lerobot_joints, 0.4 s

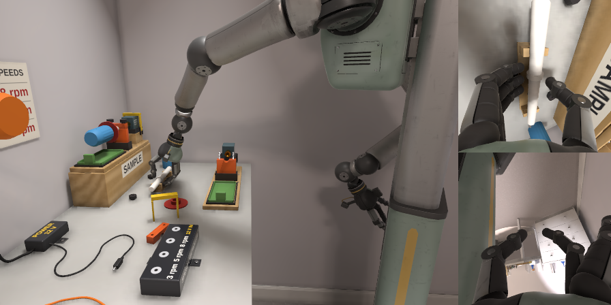R joints -42 15 -28 100 33 -94 87, -41 -223 717, -61 -17 -78, 10 -99 14, 25, tips 0 -22 145, 23 102 129, 0 21 146, -23 101 131. L joints 76 4 -121 44 -52 -12 -13, 709 150 858, 35 20 -91, 80 45 41, 36, tips 0 28 145, 23 -26 147, 0 -26 147, -23 -26 147. Torso joints 875. Base. Camera -83 851 1241, 54 -80 -27, -83 -56 -1
{"right_j1.pos": -42.4, "right_j2.pos": 14.9, "right_j3.pos": -28.1, "right_j4.pos": 99.8, "right_j5.pos": 32.9, "right_j6.pos": -94.2, "right_j7.pos": 86.5, "right_grip.pos": 20, "right_thumb_x.pos": 0.0, "right_thumb_y.pos": -21.8, "right_thumb_z.pos": 145.0, "right_index_x.pos": 23.0, "right_index_y.pos": 102.2, "right_index_z.pos": 129.2, "right_middle_x.pos": 0.0, "right_middle_y.pos": 20.6, "right_middle_z.pos": 146.4, "right_ring_x.pos": -23.0, "right_ring_y.pos": 101.0, "right_ring_z.pos": 130.7, "left_j1.pos": 76.0, "left_j2.pos": 4.1, "left_j3.pos": -120.6, "left_j4.pos": 44.4, "left_j5.pos": -51.8, "left_j6.pos": -12.1, "left_j7.pos": -13.4, "left_grip.pos": 29, "left_thumb_x.pos": 0.0, "left_thumb_y.pos": 28.0, "left_thumb_z.pos": 145.0, "left_index_x.pos": 23.0, "left_index_y.pos": -25.7, "left_index_z.pos": 146.8, "left_middle_x.pos": 0.0, "left_middle_y.pos": -25.9, "left_middle_z.pos": 146.6, "left_ring_x.pos": -23.0, "left_ring_y.pos": -26.1, "left_ring_z.pos": 146.8, "t1.pos": 875.4, "forward.pos": 0.0, "left.pos": 0.0, "turn_left.pos": 0.0}

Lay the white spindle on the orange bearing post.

{"right_j1.pos": -42.4, "right_j2.pos": 14.9, "right_j3.pos": -28.1, "right_j4.pos": 99.8, "right_j5.pos": 32.9, "right_j6.pos": -94.2, "right_j7.pos": 86.5, "right_grip.pos": 20, "right_thumb_x.pos": 0.0, "right_thumb_y.pos": -22.0, "right_thumb_z.pos": 144.6, "right_index_x.pos": 23.0, "right_index_y.pos": 101.7, "right_index_z.pos": 130.0, "right_middle_x.pos": 0.0, "right_middle_y.pos": 21.2, "right_middle_z.pos": 146.1, "right_ring_x.pos": -23.0, "right_ring_y.pos": 103.2, "right_ring_z.pos": 128.5, "left_j1.pos": 75.9, "left_j2.pos": 4.2, "left_j3.pos": -120.6, "left_j4.pos": 44.4, "left_j5.pos": -51.7, "left_j6.pos": -12.2, "left_j7.pos": -13.4, "left_grip.pos": 21, "left_thumb_x.pos": 0.0, "left_thumb_y.pos": 23.0, "left_thumb_z.pos": 145.0, "left_index_x.pos": 23.0, "left_index_y.pos": -19.7, "left_index_z.pos": 146.8, "left_middle_x.pos": 0.0, "left_middle_y.pos": -20.9, "left_middle_z.pos": 146.6, "left_ring_x.pos": -23.0, "left_ring_y.pos": -21.0, "left_ring_z.pos": 146.8, "t1.pos": 875.4, "forward.pos": 0.0, "left.pos": 0.0, "turn_left.pos": 0.0}
